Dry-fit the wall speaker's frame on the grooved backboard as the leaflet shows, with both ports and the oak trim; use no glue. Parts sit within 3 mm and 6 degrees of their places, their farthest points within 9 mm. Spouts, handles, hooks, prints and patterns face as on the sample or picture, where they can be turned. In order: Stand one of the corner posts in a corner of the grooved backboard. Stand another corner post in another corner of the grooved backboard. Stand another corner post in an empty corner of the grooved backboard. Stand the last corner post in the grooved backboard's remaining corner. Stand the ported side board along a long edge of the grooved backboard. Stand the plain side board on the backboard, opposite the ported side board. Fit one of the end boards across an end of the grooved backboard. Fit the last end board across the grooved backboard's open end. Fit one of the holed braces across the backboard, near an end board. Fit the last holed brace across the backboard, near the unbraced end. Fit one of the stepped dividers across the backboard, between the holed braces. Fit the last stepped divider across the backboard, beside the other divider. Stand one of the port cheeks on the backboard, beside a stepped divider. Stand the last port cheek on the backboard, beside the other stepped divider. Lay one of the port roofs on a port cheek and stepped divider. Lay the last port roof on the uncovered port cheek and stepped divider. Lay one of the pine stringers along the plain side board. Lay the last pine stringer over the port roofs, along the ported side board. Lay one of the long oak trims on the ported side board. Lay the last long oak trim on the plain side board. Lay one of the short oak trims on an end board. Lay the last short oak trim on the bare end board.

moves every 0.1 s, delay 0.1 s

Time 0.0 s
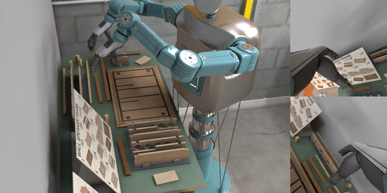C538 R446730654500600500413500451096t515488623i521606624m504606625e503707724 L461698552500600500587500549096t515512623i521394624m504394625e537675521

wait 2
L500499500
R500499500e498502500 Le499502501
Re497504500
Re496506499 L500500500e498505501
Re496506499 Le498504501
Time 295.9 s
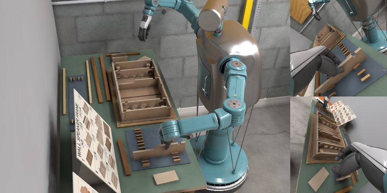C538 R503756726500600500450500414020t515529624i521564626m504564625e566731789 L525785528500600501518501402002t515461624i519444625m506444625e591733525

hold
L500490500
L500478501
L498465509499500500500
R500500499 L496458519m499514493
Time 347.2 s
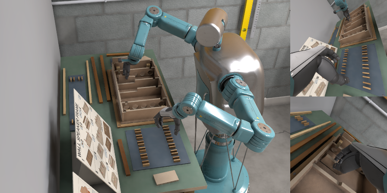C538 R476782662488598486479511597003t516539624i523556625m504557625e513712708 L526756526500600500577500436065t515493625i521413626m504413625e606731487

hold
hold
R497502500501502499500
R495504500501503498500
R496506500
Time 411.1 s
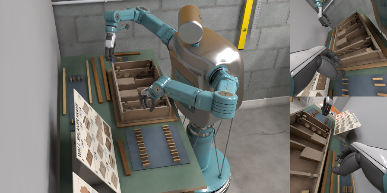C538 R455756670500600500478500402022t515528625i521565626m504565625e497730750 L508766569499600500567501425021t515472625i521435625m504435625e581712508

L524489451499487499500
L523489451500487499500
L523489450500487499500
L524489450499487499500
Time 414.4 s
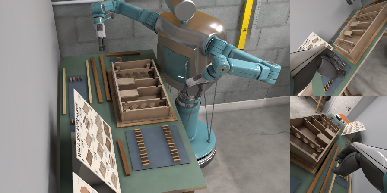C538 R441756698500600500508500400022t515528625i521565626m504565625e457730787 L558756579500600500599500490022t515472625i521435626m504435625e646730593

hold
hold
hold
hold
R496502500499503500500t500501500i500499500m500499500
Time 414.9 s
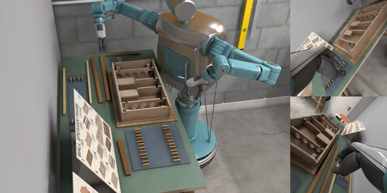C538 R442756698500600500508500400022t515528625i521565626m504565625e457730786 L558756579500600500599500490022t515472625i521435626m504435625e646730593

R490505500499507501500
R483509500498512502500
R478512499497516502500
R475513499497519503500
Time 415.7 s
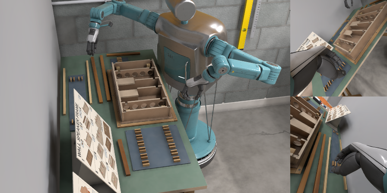C538 R424765697493600493466491406020t515529625i521564626m504564625e459734789 L558756579500600500599500490022t515472625i521435626m504435625e646730593

R474514499497520503500
R474514499497519503500
R474513499497519504500
R474513498496519504500
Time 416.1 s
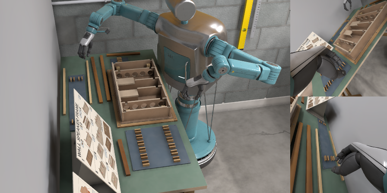C538 R413771696487599492442486420020t515529625i521564626m504564625e458734788 L558756579500600500599500490022t515472625i521435626m504435625e646730593

R474513498496519503500
R474514499496520503500
R474513498496520503500
R474513498497519503500
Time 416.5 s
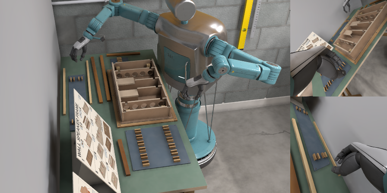C538 R402776696480598491423479440020t515529625i521564626m504564625e455732784 L558756579500600500599500490022t515472625i521435626m504435625e646730593

R473514498497519503500
R474514498496520503500
R474513498496520503500
R475513498496519503500
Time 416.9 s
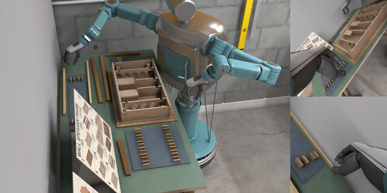C538 R391782695474596493410474465020t515529625i521564626m504564625e450730775 L558756579500600500599500490022t515472625i521435626m504435625e646730593

R476514498497517503500
R483517499498512502500
R491519500499507501500e494500486
R497513501
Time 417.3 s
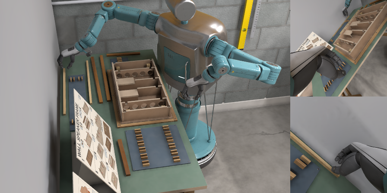C538 R383789695471595495406470483020t515529625i521564626m504564625e446730768 L558756579500600500599500490022t515472625i521435626m504435625e646730593

R500504500
hold
hold
hold
R497503500
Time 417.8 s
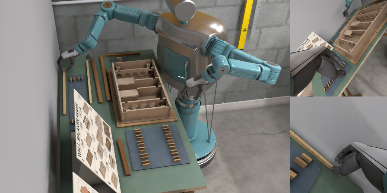C538 R383790695470595495406470483020t515529625i521564626m504564625e446730767 L558756579500600500599500490022t515472625i521435626m504435625e646730593

R493506499
R493509499
R496511499
R498511500
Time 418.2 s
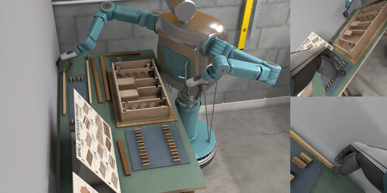C538 R381793694471595495406470483020t515529625i521564626m504564625e445731765 L558756579500600500599500490022t515472625i521435626m504435625e646730593

R500509500500500499500
R503506500501500495500
R506503501502500491500
R505503501502500488500
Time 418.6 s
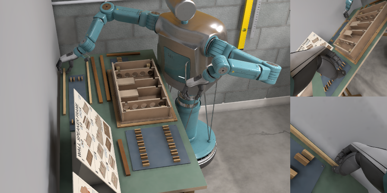C538 R382796694477597496404476483018t515531624i521564626m504564625e445731764 L558756579500600500599500490022t515472625i521435626m504435625e646730593

R504504501503500486500e498498494
R503504501503500485500t499496501e498500494
R503503501503500486500e497498491
R502503501502500491500t499495501
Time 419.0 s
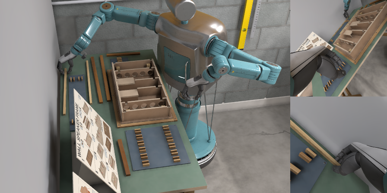C538 R384797695497600499402497482017t515532624i521564626m504564625e444730762 L558756579500600500599500490022t515472625i521435626m504435625e646730593

R502503501501500496500t499494501
R502503501
hold
Rt500498500i500498499
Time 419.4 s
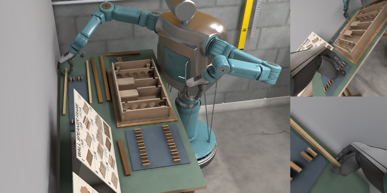C538 R385797695500600500402500482022t514528625i521566626m504564625e444729761 L558756579500600500599500490022t515472625i521435626m504435625e646730593

Rt500503500i500495499m500497500
Rt501506500i500494500m500495500
Rm500495500
Rt501506500i500495500m500495500
Rt501507500i500494500m500495500
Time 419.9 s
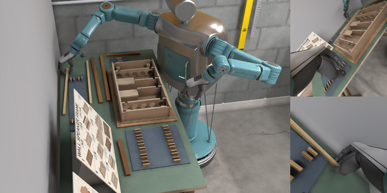C538 R385797695500600500402501482014t514530625i521560626m504559625e444729761 L558756579500600500599500490022t515472625i521435626m504435625e646730593

Rt501508499i500494500m500494500
Rt501509499i500500499m500499499
Rt501510497i499494497m501497498
Rt503524491i499485494m501493496
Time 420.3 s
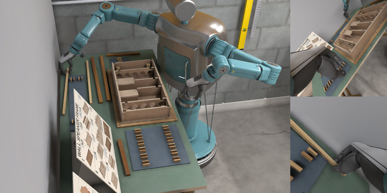C538 R385797695501600500402501482009t514533626i521557626m504556626e444729761 L558756579500600500599500490022t515472625i521435626m504435625e646730593

Rt504535484i498477490m501488495
Rt505537481i498475488m501487493
hold
hold
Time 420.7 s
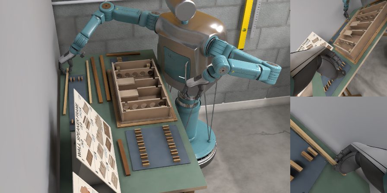C538 R385797695501600500402501482006t515535625i522556626m505556625e444729761 L558756579500600500599500490022t515472625i521435626m504435625e646730593

R498503506
R497503512
R496502521
R495502526
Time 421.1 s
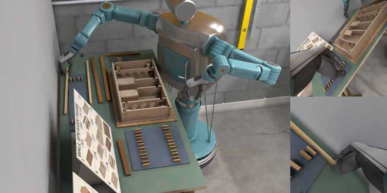C538 R384797697500600500402500482005t515535625i522556626m506556625e445730764 L558756579500600500599500490022t515472625i521435626m504435625e646730593

R494502529
R494502529
R494501530
R494501530
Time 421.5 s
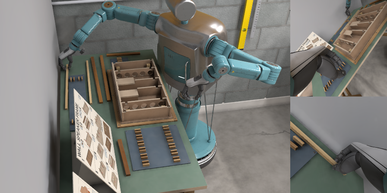C538 R382797709500600500402500482005t515535624i522556626m506556625e448731772 L558756579500600500599500490022t515472625i521435626m504435625e646730593

R494501530
R494501530
R494500530500501500500
R495500529
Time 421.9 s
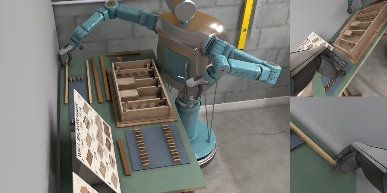C538 R380797719500600500402500482005t515535624i522556626m506556625e451733778 L558756579500600500599500490022t515472625i521435626m504435625e646730593

R495500527
R495500526
R496500521
R497500516t504528488i498481492m499490495
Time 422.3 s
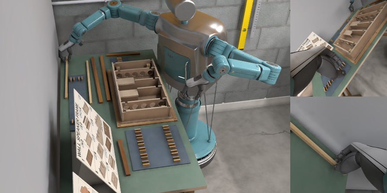C538 R378797732500600500401500483005t515535624i522556626m506556625e456735785 L558756579500600500599500490022t515472625i521435626m504435625e646730593

R498499508t501510497i499494497m499496498
Rt500499500i500501500m500501500
R500500500t500499500i500501500
Rt500499500i500502500m501502500
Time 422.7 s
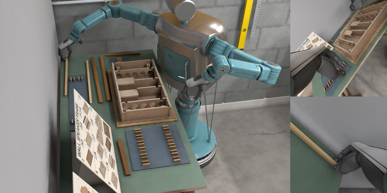C538 R377797735500600500401500483009t515533625i522557626m506557626e456735786 L558756579500600500599500490022t515472625i521435626m504435625e646730593

Rt500499500i500502500m501502500
Rt500496500i500506500m500505500
Ri500504500m499505500
Rt500499500m498503500
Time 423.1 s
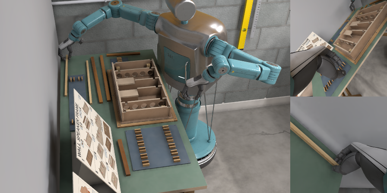C538 R377797735500600500401500483016t515530625i522562626m506561626e456735786 L558756579500600500599500490022t515472625i521435626m504435625e646730593

hold
hold
hold
R500499500
R500492500
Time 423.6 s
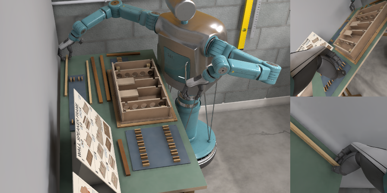C538 R377797735500600500401500483018t515530625i522563626m504563626e456735786 L558756579500600500599500490022t515472625i521435626m504435625e646730593

R500485500
R500481500
R500482500
R500488500
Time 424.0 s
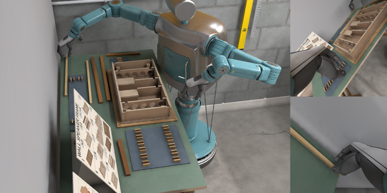C538 R377790735500600500401500483018t515530625i522563626m504563626e457735786 L558756579500600500599500490022t515472625i521435626m504435625e646730593

hold
hold
hold
hold
R506500494t500498500i499503500m500502500 L504499503500503500500
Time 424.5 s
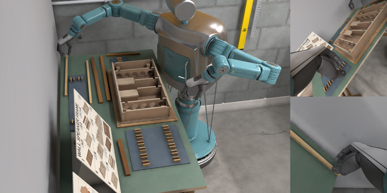C538 R377789735500600500401500483018t515530625i522563626m504563626e457735786 L558756579500600500599500490022t515472625i521435626m504435625e646730593

R514500487 L509498508500507500500
R524499478 L515496513500511500500
R531499470 L519495517500514500500
R532499463500501500500 L521494519500516500500
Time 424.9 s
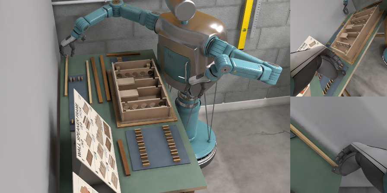C538 R386788726500600500401500483022t515528625i521566626m504565626e457735787 L563755584500600500597500476022t515472625i521435626m504435625e649732595

R527499458 L521494518500517500500
R511499453e480487472 L517496515500514500500
R494499452e475482460 L512497510501509500500
R480498455500501500500 L506498505501504500500
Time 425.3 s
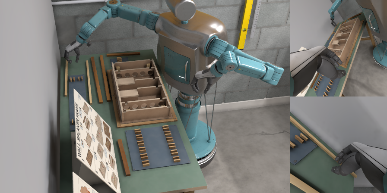C538 R392788708500600500401500484022t515528625i521566626m504565626e450730776 L570753590500600499591500458022t515472625i521435626m504435625e652734597

R475501461
R481508474
R490513487
R497510496
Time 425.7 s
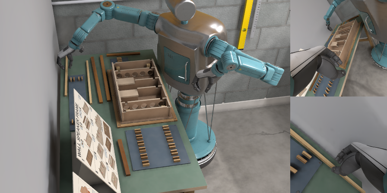C538 R384791696500600500401500485022t515528625i521566626m504565626e444728762 L571752591500600500590500457022t515472625i521435626m504435625e652735597

R499504499
hold
hold
hold
R500506501
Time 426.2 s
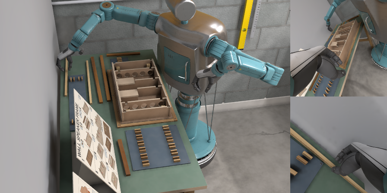C538 R384792696500600500401500485022t515528625i521566626m504565626e444728762 L571752591500600500590500457022t515472625i521435626m504435625e652735597

R501512501
R500515501
R500513500
R500508500
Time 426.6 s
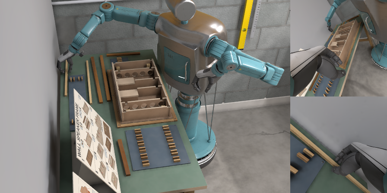C538 R384797696500600500401500485022t514528625i521566626m504565626e444730762 L571752591500600500590500457022t515472625i521435626m504435625e652735597

R500503500
hold
Rt501505500i500496500m500496500
Rt501507500i500493500m500494500
Rm500494500
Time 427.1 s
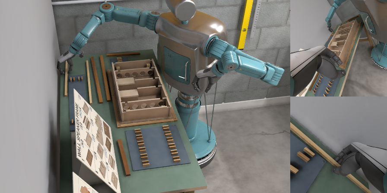C538 R384797696500600500401500485020t514529625i521564626m504563626e444730762 L571752591500600500590500457022t515472625i521435626m504435625e652735597

Rt501509499i500493499m500494499
Rt501509499i500493499m500494499
Rt501506499m500494500
Rt501510497i500496498m500498499
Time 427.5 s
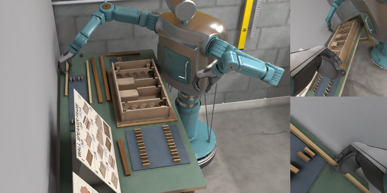C538 R384797696500600500401500485009t514533626i521557626m504557626e444730762 L571752591500600500590500457022t515472625i521435626m504435625e652735597

Rt503524490i499488494m500495496
Rt505536483i499481491m500491494
Rt505537482i499478490m500489494
Ri500478489m501488494
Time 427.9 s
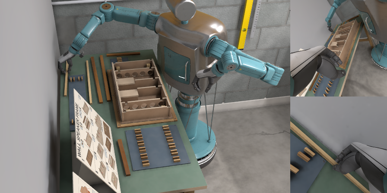C538 R384797696500600500401500485006t514536624i519556625m503557625e444730762 L571752591500600500590500457022t515472625i521435626m504435625e652735597

Rt505535483i501477489
hold
hold
R500496501
R501487501
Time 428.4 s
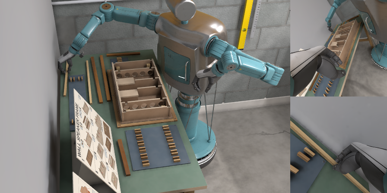C538 R384797696500600500401500485006t515536624i519556625m505556625e444730762 L571752591500600500590500457022t515472625i521435626m504435625e652735597

R504474500
R510466501
R519467502
R526474503e506492515
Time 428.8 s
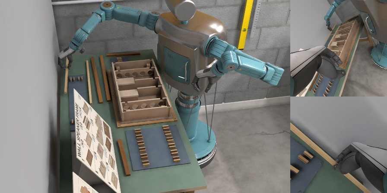C538 R387786696500600500401500485006t514536624i519556625m505556625e446728766 L571752591500600500590500457022t515472625i521435626m504435625e652735597

R525484503
R520492502
R511497501
hold
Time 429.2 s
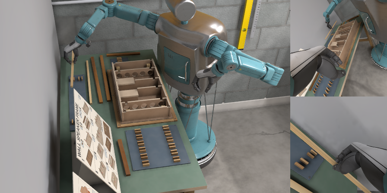C538 R395780697500600500401500485006t514536624i519556625m505556625e447726770 L571752591500600500590500457022t515472625i521435626m504435625e652735597

hold
hold
hold
B498504496
B493513486
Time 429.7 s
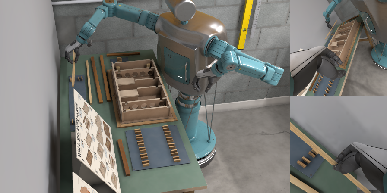C538 R397780698500600500401500485006t514536624i519556625m505556625e448726770 L571752591500600500590500457022t515472625i521435626m504435625e652735597

B486525472
B480537458
B476546448
B474551444
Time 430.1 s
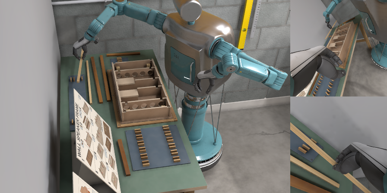C538 R412780714500600500400500497006t514536624i519556625m505556625e472726779 L572752587500600500584500446022t515472625i521435626m504435625e654735583

B474551445
Rt504535483 L500501500 B476546449
B481537458
B487525471
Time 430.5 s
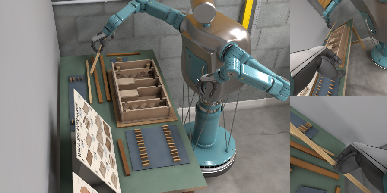C538 R436780730500600500401500512006t514536624i519556625m505556625e504726787 L575753581500600500575500434022t515472625i521435626m504435625e654735565

B493512486
hold
hold
hold
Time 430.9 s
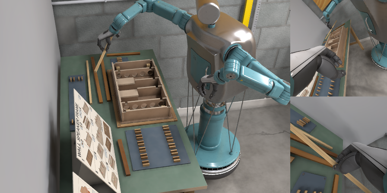C538 R439780733500600500401500515006t514536624i519556625m505556625e510726787 L575753580500600500574500432022t515472625i521435626m504435625e654735562

hold
hold
hold
R500491499
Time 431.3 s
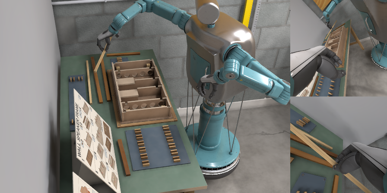C538 R439780733500600500401500514006t514536624i519556625m505556625e509726787 L575753580500600500574500432022t515472625i521435626m504435625e654735562

R503481497
R511473488500498499500
R521473479500497499500
R529481469500496498500
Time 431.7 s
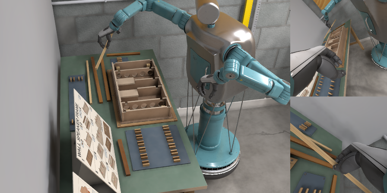C538 R442772730501600500401501513006t514536624i519556625m505556625e509725787 L575753580500600500574500432022t515472625i521435626m504435625e654735562

R535492463500496498500
R537498460499495498500e492489486
R537500460499495497500e490488483
R537500460499495497500e489486479
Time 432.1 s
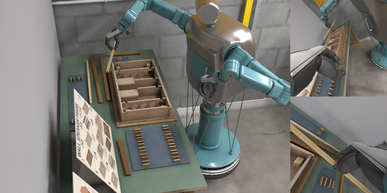C538 R458768713503600499400503506006t514536624i519556625m505556625e506720781 L575753580500600500574500432022t515472625i521435626m504435625e654735562

R538500460500495497500 L499500501
R538499460500495498500 L493501503500497499500
R537499460499495498500 L486502507500493499500
R537500461499495497500 L476504512499488498500
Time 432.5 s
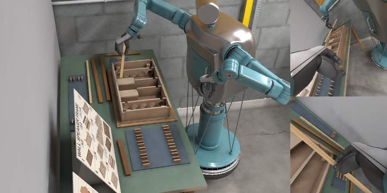C538 R474768696506600499400506499006t514536624i519556625m505556625e501715770 L572753581501600500577499436022t515472625i521435626m504435625e652734562

R537500461500495497500e489486463 L468506516499484497500
R537500460499495497500t503534483e491485461 L463506518499481497500
R537500460499495497500e493486459 L462506518499480497500
R537499460499495497500 L462506519499480497500
